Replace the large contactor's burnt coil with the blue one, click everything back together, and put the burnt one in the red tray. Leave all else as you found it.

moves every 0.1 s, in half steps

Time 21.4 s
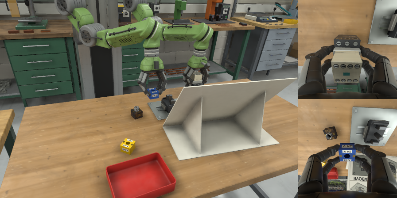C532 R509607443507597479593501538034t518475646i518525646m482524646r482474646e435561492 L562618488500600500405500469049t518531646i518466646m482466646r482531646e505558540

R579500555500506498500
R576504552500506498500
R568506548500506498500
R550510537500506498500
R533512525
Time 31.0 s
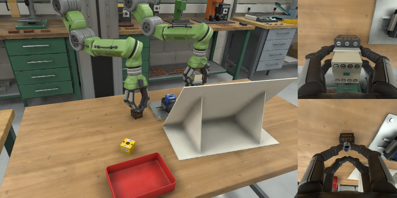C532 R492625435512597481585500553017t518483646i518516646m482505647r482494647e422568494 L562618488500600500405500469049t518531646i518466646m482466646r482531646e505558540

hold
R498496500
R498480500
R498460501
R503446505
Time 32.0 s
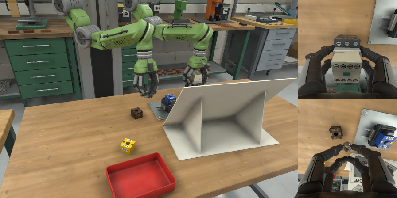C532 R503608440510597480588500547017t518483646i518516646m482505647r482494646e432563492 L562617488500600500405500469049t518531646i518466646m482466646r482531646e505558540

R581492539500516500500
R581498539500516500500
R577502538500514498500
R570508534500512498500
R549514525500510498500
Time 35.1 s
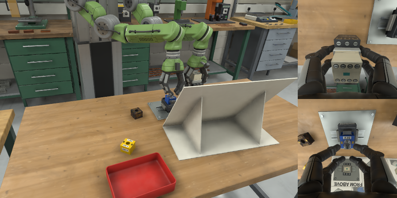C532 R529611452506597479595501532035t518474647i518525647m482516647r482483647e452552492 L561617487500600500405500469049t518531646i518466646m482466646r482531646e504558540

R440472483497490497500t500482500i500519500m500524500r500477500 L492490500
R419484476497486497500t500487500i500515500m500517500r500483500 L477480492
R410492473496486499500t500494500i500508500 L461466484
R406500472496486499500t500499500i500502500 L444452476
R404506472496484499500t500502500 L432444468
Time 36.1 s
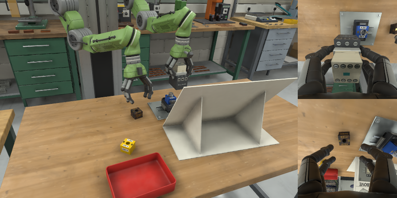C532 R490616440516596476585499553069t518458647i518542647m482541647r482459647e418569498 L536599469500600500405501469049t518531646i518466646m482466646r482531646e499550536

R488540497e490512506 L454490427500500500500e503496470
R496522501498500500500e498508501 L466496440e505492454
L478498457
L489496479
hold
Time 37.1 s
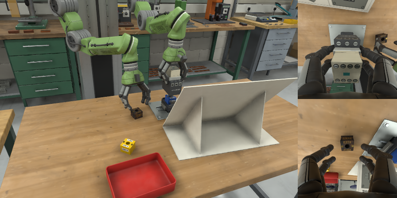C532 R489622439516596475585500553068t518458647i518542647m482541647r482459647e417570499 L528599455500600500405500469049t518531646i518466646m482466646r482531646e499549526

hold
L500496502
hold
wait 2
R498514501t500505500i500495500m500495500r500505500 L500512502502500500500
R498528501 L499528504
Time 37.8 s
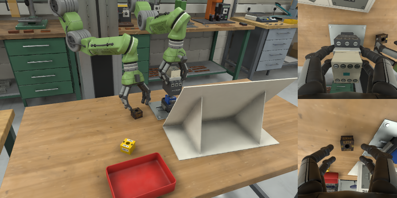C532 R489623439516596475585500553067t518459647i518542647m482541647r482459647e417570499 L528600455500600501405500469049t518531646i518466646m482466646r482531646e500549526

R498534501500500502500t500505500i500495500r500505500 L499536504
R498534501t500505500i500495500m500495500r500505500 L498534501
R500528502t500505500i500495500m500495500r500505500 L498532501
R498522501t500505500i500495500m500494500r500505500 L498528501
R498512501t500505500i500495500m500494500r500505500 L498520501
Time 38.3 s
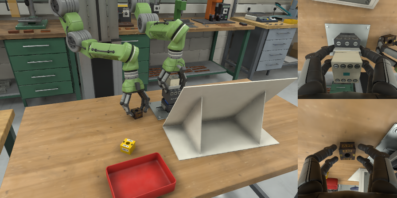C532 R489631439515596475585501553051t518467647i518534647m482533647r482467647e417571499 L528611455500600502405500469049t518531646i518466646m482466646r482531646e499552526

Rt500505500i500495500m500494500r500505500 L497514503
Rt500506500i500495500m500494500r500506500 L497510503
Rt500506500i500494500m500494500r500506500 L498510501
Rt500506500i500494500m500494500r500506500 L498510501
Rt500501500i500494500m500498500r500501500 L497514503t500467486r500454479
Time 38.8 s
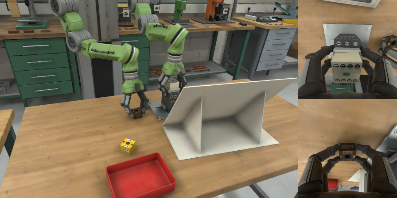C532 R489632439515596475585500553038t518474647i518528647m482527648r482473647e417571499 L528614455500600501405501469049t518531646i518466646m482466646r482531646e499554526

Rt500508498i500489497m500488496r500511497
Rt500521492i500471489m500470487r500529488
Rt500532484i500458477m500456475r500544476 L498506501
R500498500t500535482i500455474m500454473r500547473 L498500501
Rt500533483r500546474 L498494501
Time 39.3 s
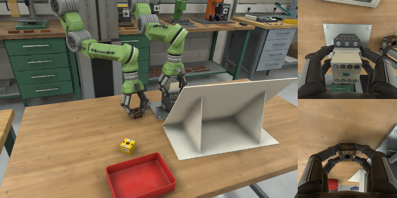C532 R489632439515596475585500553033t518476646i518525646m482525646r482475646e417571499 L528614455500600501405501469049t518531646i518466646m482466646r482531646e499554526

Rr500545475 L498490501
hold
hold
hold
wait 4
R499496504 L498496501t500483495i500527493m500527493r500475493
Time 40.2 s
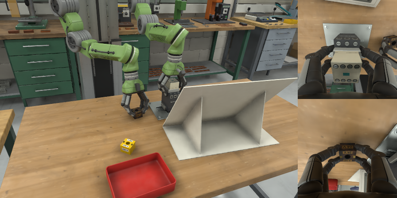C532 R489632439515596475585500553033t519476646i518525646m482525646r482476646e417571499 L528614455500600501405500469049t519531646i518466646m482466646r482531646e499553527

R499494504 L498498501t500499500i500501500m500501500r500499500
R498494501 Lt500501500i500499500m500499500r500501500
R498496500 Lt500501500i500499500m500499500r500501500
R498496500 Lt500501500i500499500m500499500r500501500
R498494500 L498496501t500502500i500499500m500499500r500502500
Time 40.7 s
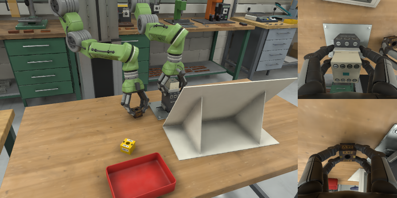C532 R489631439515596475585500553033t519477646i518525646m482525646r482476646e417571499 L528614455500600501405500469055t519534646i518463647m482463647r482534647e499553526

R498494501 L498476501t500509500i500492500m500492500r500510500
R500490502 L499450504t500515500i500485499m500485499r500515500
R498474500 L500424506t500518501i500483500m500483500r500518500
R498454493 L506410508t500514501r500514500
R498440477 L520410517t500508500
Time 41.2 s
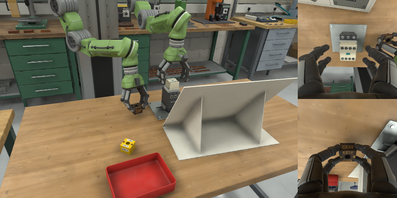C532 R489624438515596475585500553033t519477646i518525646m482525646r482476646e417570499 L529596456500600500405501469092t519554647i518446647m482446647r482553647e500548526

R496438458500502500500 L534422529e514470501
R496454435500506500500e528486462 L538444530
R494474416500506500500 L531466524500498500500
R492492407500506500500 L517486515
R493498405500506500500 L505494505
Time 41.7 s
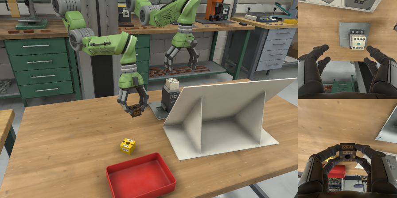C532 R488616417514596475587500549033t519477646i518525646m482525646r482476646e423566488 L537586462500600500405500468095t519555646i518445647m482445647r482555647e502543528

R491504411500506500500
R493506420498506500500
R493506438498504500500
R494504459
R499502481
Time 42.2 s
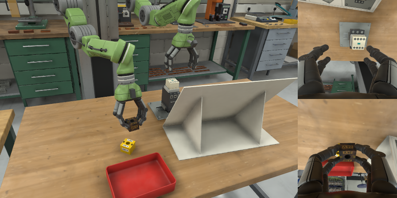C532 R487618400513596475589500547033t519477646i518525646m482525646r482476646e429560476 L537586462500600500405500468095t519555646i518445647m482445647r482555647e502543528

R499498496498502500500
hold
hold
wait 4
R500498502
hold
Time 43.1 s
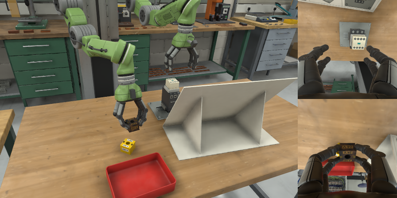C532 R487618399513596474589500546033t519477646i518525646m482525646r482476646e429560475 L537586462500600501405500468095t519555646i518445647m482445647r482555647e502543528

hold
R498498501
hold
B503500500
B510499500
B520498499
B530497498
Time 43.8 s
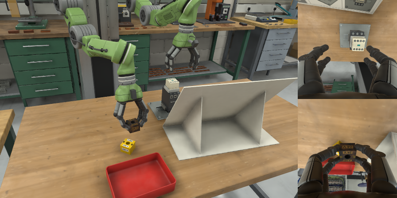C532 R488618396513595473589500546033t519477646i518525646m482525646r482476646e431559471 L538585459500600500405500468095t519555646i518445647m482445647r482555647e504543524

B539496498
B545495498
B548495498
B547495498
B545495498
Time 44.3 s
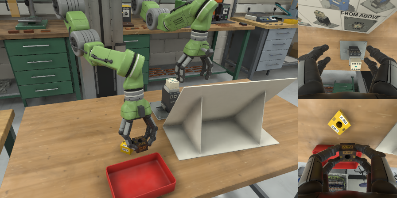C532 R495619372513596474589500545033t519477646i518525646m482525646r482476646e438559449 L546586434500600501405500469095t519555646i518445647m482445647r482555647e512543501

B539496499
B532497499
B523497499
B513498499
hold
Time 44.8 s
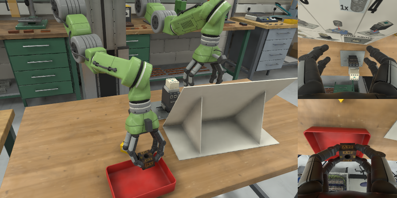C532 R500619357513596474589500545033t519477646i518525646m482525646r482476646e443560435 L551586419500600501405500469095t519555646i518445647m482445647r482555647e516543487

hold
hold
hold
hold
hold
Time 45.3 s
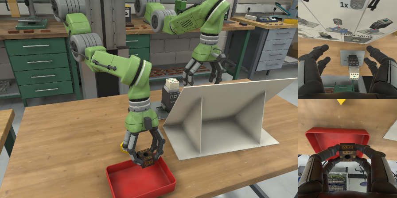C532 R499618358513596474589500545033t519477646i518525646m482525646r482476646e443560435 L550585420500600500405500469095t519555646i518445647m482445647r482555647e517543486

Rt500532484i500454474m500454475r500544476
hold
hold
hold
R499516498
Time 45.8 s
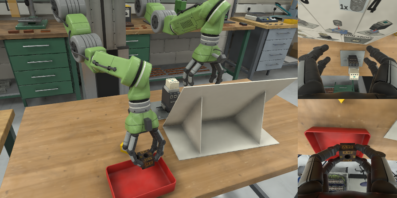C532 R499618358513596474590500545033t519477646i518525646m482525646r482476646e443560435 L550586420500600500405500469095t519555646i518445647m482445647r482555647e516543486

R498536493
R497544495
R498540500
R497532503
R499520504
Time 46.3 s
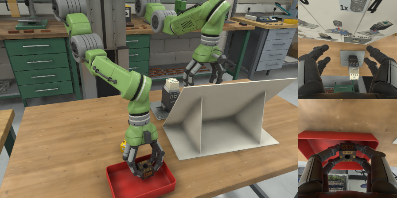C532 R499629357513596474589500545033t519477646i518525646m482525646r482476646e443559433 L551586420500600501405500469095t519555646i518445647m482445647r482555647e516543486

R497510503
hold
hold
hold
R500498502t500517494i500474490m500474491r500525491
R500500502t500501500i500499500m500499500r500501500
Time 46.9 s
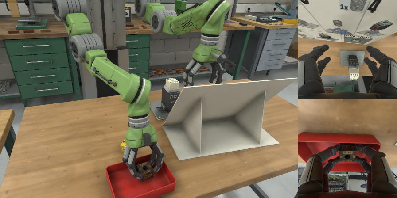C532 R499631357513596474590500545033t519476646i518525646m482525646r482475646e443559433 L550586420500600501405500469095t519555646i518445647m482445647r482555647e516543486

Rt500499500i500501500m500501500r500499500
Rt500499500i500501500m500501500r500499500
Rt500499500i500501500m500501500r500499500
R498494501t500498500i500502500m500501500r500498500
R498478501t500491500i500508500m500509500r500491500
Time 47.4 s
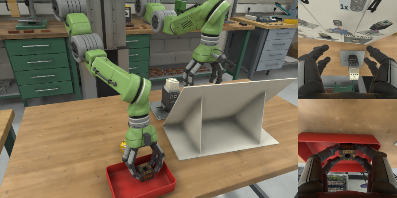C532 R499630357513596474589500545041t519473647i518529647m482528647r482472647e443559433 L550586420500600500405500469095t519555646i518445647m482445647r482555647e516543486

R498460501t500489500i500510500m500510500r500490500
R500444502t500492500i500507500r500492500
R497432503m500504500
R493426513
R488422522
